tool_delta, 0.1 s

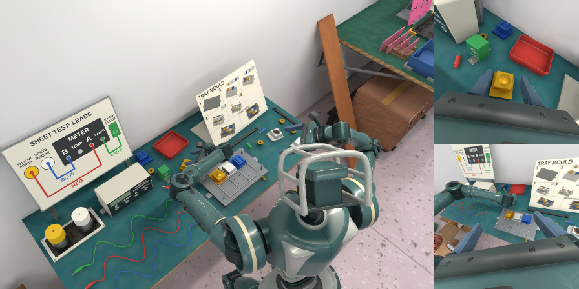R 304 990 849, -81 54 25, 30 1 95, 110. L -67 1286 973, -73 63 26, 33 0 94, 59. Base. Camera 1362, 3 77 64, 100 -4 0

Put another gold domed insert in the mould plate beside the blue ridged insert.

R500500500 L490500520500500500506 B500500500
